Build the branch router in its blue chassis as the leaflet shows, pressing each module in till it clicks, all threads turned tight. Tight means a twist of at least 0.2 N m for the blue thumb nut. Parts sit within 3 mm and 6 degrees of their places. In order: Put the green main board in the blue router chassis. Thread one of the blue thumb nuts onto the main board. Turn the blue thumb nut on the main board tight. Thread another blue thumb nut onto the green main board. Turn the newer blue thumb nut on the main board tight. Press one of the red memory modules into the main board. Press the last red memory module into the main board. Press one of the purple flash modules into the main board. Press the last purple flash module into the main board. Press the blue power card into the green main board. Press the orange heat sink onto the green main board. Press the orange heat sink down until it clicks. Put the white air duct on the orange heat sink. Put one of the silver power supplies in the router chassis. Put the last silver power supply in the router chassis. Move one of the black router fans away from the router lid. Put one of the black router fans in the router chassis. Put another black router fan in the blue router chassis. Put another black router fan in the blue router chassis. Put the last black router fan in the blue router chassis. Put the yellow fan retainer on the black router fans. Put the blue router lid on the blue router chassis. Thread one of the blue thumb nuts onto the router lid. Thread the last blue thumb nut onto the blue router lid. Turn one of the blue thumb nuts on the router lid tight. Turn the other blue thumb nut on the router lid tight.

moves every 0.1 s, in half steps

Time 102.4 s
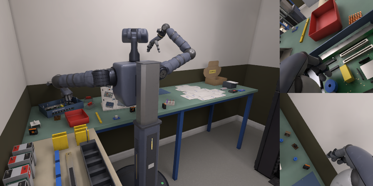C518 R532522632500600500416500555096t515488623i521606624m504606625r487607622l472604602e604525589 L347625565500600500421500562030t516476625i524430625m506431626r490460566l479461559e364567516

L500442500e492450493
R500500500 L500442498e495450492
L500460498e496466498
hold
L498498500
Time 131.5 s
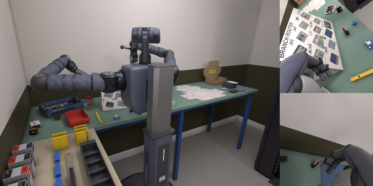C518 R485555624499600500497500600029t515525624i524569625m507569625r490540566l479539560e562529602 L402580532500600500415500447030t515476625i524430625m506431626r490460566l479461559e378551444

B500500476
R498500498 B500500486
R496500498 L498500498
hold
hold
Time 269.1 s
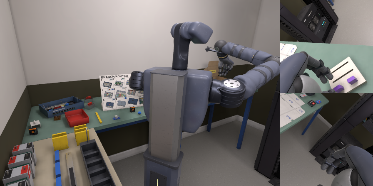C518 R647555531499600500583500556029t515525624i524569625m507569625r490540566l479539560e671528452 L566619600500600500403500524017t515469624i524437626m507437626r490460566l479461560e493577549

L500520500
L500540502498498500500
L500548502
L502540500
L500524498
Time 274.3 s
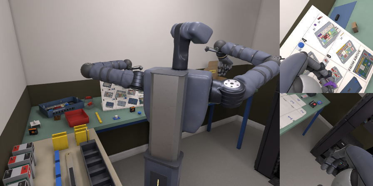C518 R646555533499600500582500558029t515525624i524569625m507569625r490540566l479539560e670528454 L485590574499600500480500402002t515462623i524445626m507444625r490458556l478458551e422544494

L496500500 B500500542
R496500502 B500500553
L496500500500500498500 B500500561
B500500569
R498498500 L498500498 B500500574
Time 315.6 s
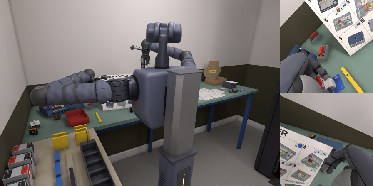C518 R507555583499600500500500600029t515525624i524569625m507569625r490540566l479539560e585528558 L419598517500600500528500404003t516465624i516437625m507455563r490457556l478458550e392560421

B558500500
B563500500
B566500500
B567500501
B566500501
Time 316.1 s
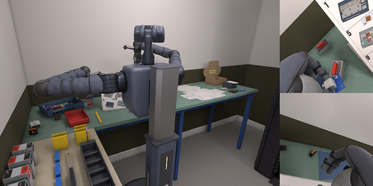C518 R490555613499600500500500600029t515525624i524569625m507569625r490540566l479539560e569528588 L403599547500600500528500404003t516465624i516438625m507455563r490457556l478458550e377560450

B563500500
B558500500
B552500500
B543500500
B533500500
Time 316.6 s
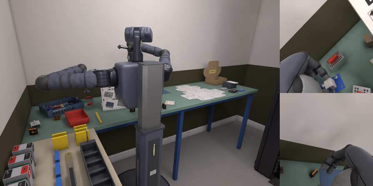C518 R476556640500600499500501600029t515525624i524569625m507569625r490540566l479539560e555528614 L389599574500600500528499404003t516465624i516438625m507455563r490457556l478458550e363560477

B522500500
B511500500
hold
hold
hold
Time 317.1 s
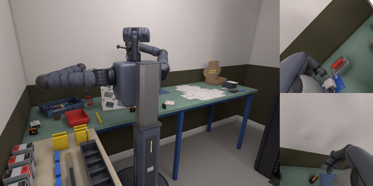C518 R473555644499600500500500600029t515525624i524569625m507569625r490540566l479539560e552528620 L386598579500600500528500404003t516465624i516438625m507455563r490457556l478458550e360560482

hold
hold
hold
hold
L485508485500492500500
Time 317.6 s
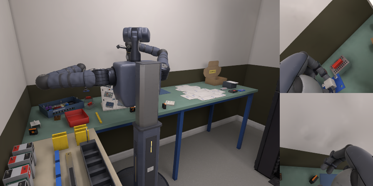C518 R473555645499600500500500600029t515525624i524569625m507569625r490540566l479539560e552528620 L386599579500600500528500404003t516465624i516438625m507455563r490457556l478458550e360560482

L466518474500482500500
L445530458500470500500
L429538445502462500500
L420542437502458500500
L420542437500458502500
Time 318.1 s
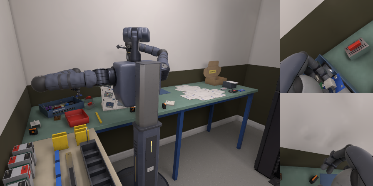C518 R473555645499600500500500600029t515525624i524569625m507569625r490540566l479539560e552528620 L371607567500600501554500416003t516465624i516438625m507455563r490457556l478458550e362559467

L427538445500462502500
L439532454500468500500
L456524467500476500500
L470516476500484500500
L485508487500492500500
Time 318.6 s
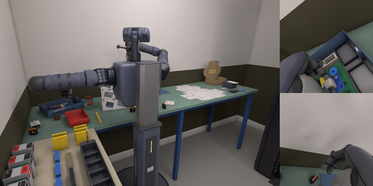C518 R473555645499600500500500600029t515525624i524569625m507569625r490540566l479539560e552528620 L356615556500600501574501433003t516465624i516438625m507455563r490457556l478458550e365557458

hold
hold
hold
hold
L502516502500504502500
L502534502500508502500
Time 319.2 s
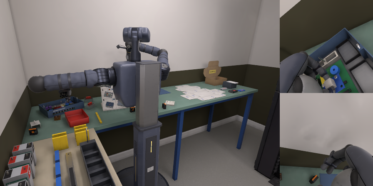C518 R473555645499600500500500600029t515525624i524569625m507569625r490540566l479539560e552528620 L356617555499600501574501432003t516465624i516438625m507455563r490457556l478458550e365557458

L502540500
L500536500
L500526500
L500518500
L500514500
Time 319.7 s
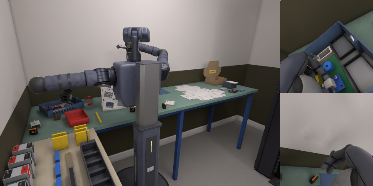C518 R473555645499600500500500600029t515525624i524569625m507569625r490540566l479539560e552528620 L356625555499600501572501431003t516465624i516438625m507455563r490457556l478458550e365558459

L502514500
hold
L500502500
L500502500
hold
Lt501480493i502519493l500500501
Lt503469485i505531485m500500501r500501501
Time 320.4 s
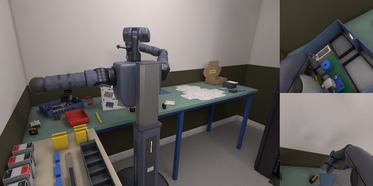C518 R473555645499600500500500600029t515525624i524569625m507569625r490540566l479539560e552528620 L356626555499600501572501431003t516465624i515438625m507455563r490457556l478458551e365559459

Lt505463480i507536480
L500508500t505462480i508536480m499500500
L500514500t505463480m500500499r500499499
L500520500
L500526500
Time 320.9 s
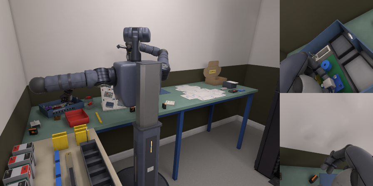C518 R474555644499600500500500600029t515525624i524569625m507569625r490540566l479539560e552528620 L356627555498600502572502431002t515464624i515438624m507455563r490457556l478458551e365559460

L498530500
L498534500
hold
hold
L498522500
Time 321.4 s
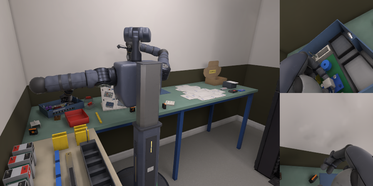C518 R474555644499600500500500600029t515525624i524569625m507569625r490540566l479539560e552528620 L356627555498600502573503431002t515464623i515438624m507455563r490457556l478458551e365559460

L498512500
L498502500
L500494500
L500494500
L500494500
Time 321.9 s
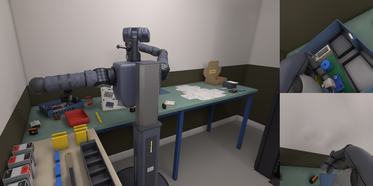C518 R473555645499600500500500600029t515525624i524569625m507569625r490540566l479539560e552528619 L356627555499600501572501431002t516464624i515438624m507455562r490457556l478458551e365559459

hold
hold
R520500499500488500500 Lt502479492i504519493
R540500499500476500500 Lt500499500i500500501
R546500499500474500500 Lt500501500i500498500
R538500500500478500500 Lt499502500i498498500
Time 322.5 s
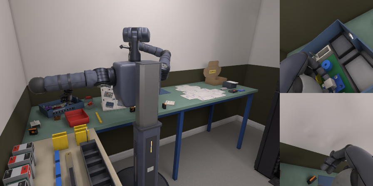C518 R480555645500600500487500599029t515525624i524569625m507569625r490540566l479539560e561531619 L356626555499600501572501431005t516466624i516436626m507455562r490457556l478458551e365559459

R520500499500488500500 L500498500t500502499i500498499
R504500498500496500500 L498496500
R498500500 L498474500
L500444500i500501500
L502408500t500504500i500503500m500501503r500502502l500501502
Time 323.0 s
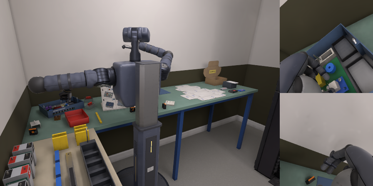C518 R482555645500600500481500598029t515525624i524569625m507569625r490540566l479539560e564532618 L356620555499600501573501431008t516468623i516434625m507455562r490457556l478458551e365557458

L502382500t499504501i499501501m500501506r500501503l500501503
L502370496r500502507l501502505
L501374486500504500500m500500504r500500505l501501503
L495402450498514500500r500501503l501502504
L492436407498524498500m500500502r500500502e551472401
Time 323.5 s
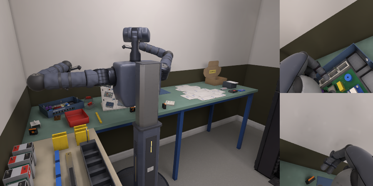C518 R482555645500600500481500598029t515525624i524569625m507569625r490540566l479539560e564532618 L356589551499600500569501428011t515472624i515435626m507456569r490458562l478460556e368552452

L492466379500530498500i500500499m500500502l501501503e580476373
L493490369500534498500m500500502r500500502
L490510373498534500500m500500502r500500502
L489526389500530500500i500499500m500500502
L493552423500522498500m499500502r500501501e568504446
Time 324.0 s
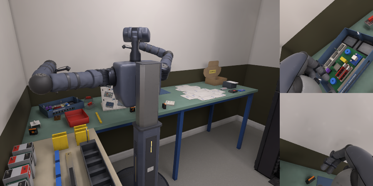C518 R482555644500600500481500598029t515525624i524569625m507569625r490540566l479539560e564532618 L354587519500600501546501411011t515472624i515434625m507457572r490459565l479461559e393547422

L497576458498512498500i500500501m499500502e536508472
L497588484498506500500m500500502
L498592496
L500590500
L502586500
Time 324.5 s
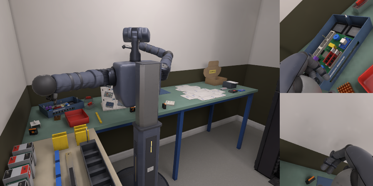C518 R482555645500600500481500598029t515525624i524569625m507569625r490540566l479539560e564532618 L353610513500600500541500409011t515472624i515434626m507457574r490460566l479461559e396548420

L502570500e488506507
L500550498
L500526500
hold
hold
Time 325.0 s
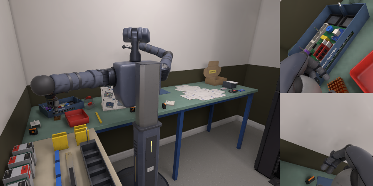C518 R482555645500600500481500598029t515525624i524569625m507569625r490540566l479539560e564532618 L353621513500600500541500409011t515472624i515434626m507457574r490460566l479461559e394548422

hold
L500504500t500508500i500492500
L498508500500502500500t500514500i500487500
L496512500
L496516500500502500500
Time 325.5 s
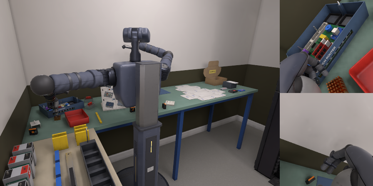C518 R482555645500600500481500598029t515525624i524569625m507569625r490540566l479539560e564532618 L353623513500600500540500408030t515484624i515422626m507457574r490460566l479461559e393548422

L498522502500504500500
L498526502
L498532502500502500500
L498532500
L500520498
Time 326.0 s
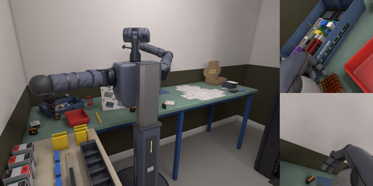C518 R482555645500600500481500598029t515525624i524569625m507569625r490540566l479539560e564532618 L352631513500600500538500408032t515486624i515421626m507457574r490460566l479461559e390549424

hold
L502500500
hold
L500500500
Lt500495500i500505500
Lt500494500i500506500
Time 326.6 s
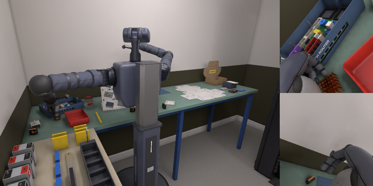C518 R482555645500600500481500598029t515525624i524569625m507569625r490540566l479539560e564532618 L353631513500600500538500408029t515484624i515423626m507457574r490460566l479461559e390549425

Li500506500
Lt500496500i500507500
Lt500496500i500502500
Lt500501500i500503499
Lt501494499i501508498m500500499
Lt501488498i502515497m500500497r500500497l500500498
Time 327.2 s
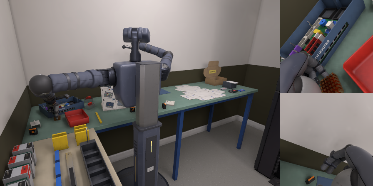C518 R482555645500600500481500598029t515525624i524569625m507569625r490540566l479539560e564532618 L353631513500600500538500408023t515481624i515429625m507457574r490460566l479461559e390549425

L500496500t501482496i502518496
L500474500t501482496m500500497l501500497
L500452500t501481496m500500497r500500497l501499497e519500483
L502446500i502517495m500500497
L502454500m500500497r500500497l500500498
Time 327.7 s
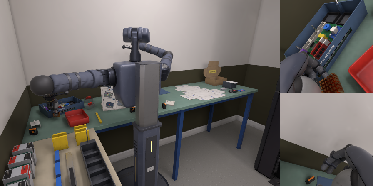C518 R482555645500600500481500598029t515525624i524569625m507569625r490540566l479539560e564532618 L352623513500600500538500408021t515480624i515430626m507456569r491460561l479460555e393549422

L502472500m500500497r500500497l500500498
hold
Lm500500497r499499497l500499498
hold
L500496500
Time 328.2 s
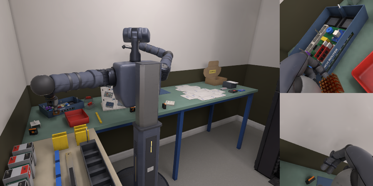C518 R482555645500600500481500598029t515525624i524569625m507569625r490540566l479539560e564532618 L353620513500600500538500408021t515480624i515430625m507456564r490459557l479460552e394548422

L500474500m500499498r500499499l500499499
L500446500
L500414500e517502487
L500390502500502500500r500499499l500499499e511506493
L495382510500508500500e494508504
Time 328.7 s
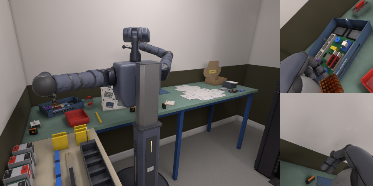C518 R482555645500600500481500598029t515525624i524569625m507569625r490540566l479539560e564532618 L352600513500600500537500407022t515480624i515430625m507455563r490458556l478458551e397548420

L488388523500520500500
L475422548498542500500
L463460574498562500500
L456486587500572498500
L456496587500574498500
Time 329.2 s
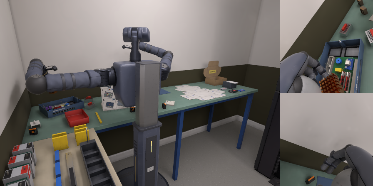C518 R482555645500600500482500598029t515525624i524569625m507569625r490540566l479539560e564532618 L344585530501600500489500401022t515480624i515430625m507455563r490458556l478458551e379551436

L456500583500574500500
L459506581500574502500
L463522576500568502500
L468542566500558500500
L479564541500534500500
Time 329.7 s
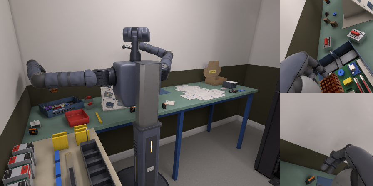C518 R482555645500600500482500598029t515525624i524569625m507569625r490540566l479539560e564532618 L334592549501600499435500424022t515480624i515430625m507455563r490458556l478458551e362555470

L491578515500514502500
L498584498
L500584496
L500584498e500510498
L500580502
